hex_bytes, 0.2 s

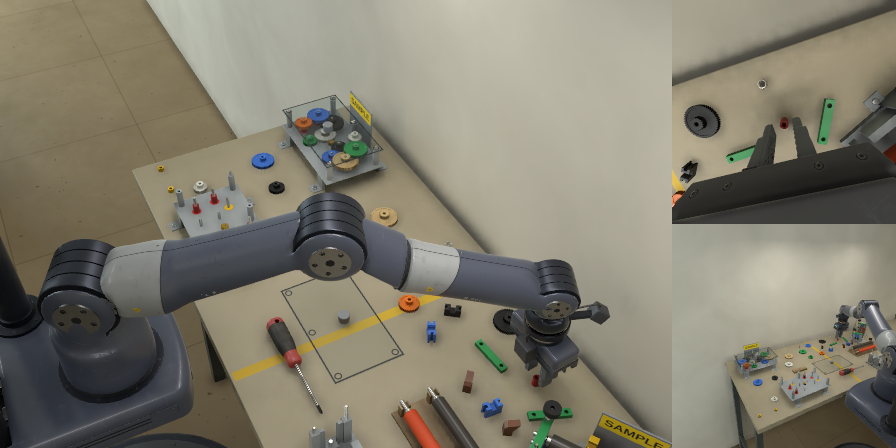R 330 1049 728, 10 99 6, 45 1 -89, 26. Base. Camera 1907, 0 70 72, 100 1 0

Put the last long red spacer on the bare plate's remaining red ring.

7EF80E883800800800C2C800800800
